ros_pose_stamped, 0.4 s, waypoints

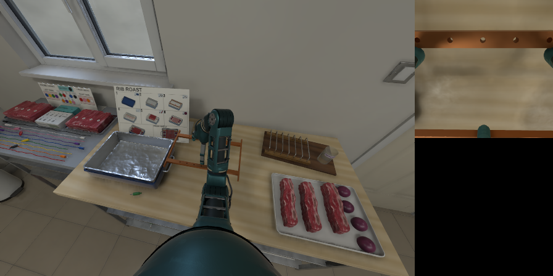R 548 5 131, 8 -1 -100, -67 -74 -5, 144, tips 0 -81 153, 71 41 153, -67 39 155. Base. Head 0 47. Camera 110 0 668, 68 0 -73, 0 -100 0
pose: {position: {x: 0.5480, y: 0.0049, z: 0.1307}, orientation: {x: -0.932, y: 0.361, z: -0.039, w: 0.011}}
gripper: {position: 0.1436}
thumb: {thumb_x: 0.0000, thumb_y: -0.0808, thumb_z: 0.1534}
index: {index_x: 0.0708, index_y: 0.0409, index_z: 0.1533}
middle: {middle_x: -0.0672, middle_y: 0.0388, middle_z: 0.1555}
base: {forward: 0.0000, left: 0.0000, turn_left: 0.000}
head: {pan: -0.001, tilt: 0.821}

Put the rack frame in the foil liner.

pose: {position: {x: 0.5275, y: 0.1055, z: 0.1319}, orientation: {x: -0.934, y: 0.357, z: -0.019, w: 0.005}}
gripper: {position: 0.1478}
thumb: {thumb_x: 0.0000, thumb_y: -0.0883, thumb_z: 0.1506}
index: {index_x: 0.0894, index_y: 0.0519, index_z: 0.1423}
middle: {middle_x: -0.1067, middle_y: 0.0613, middle_z: 0.1261}
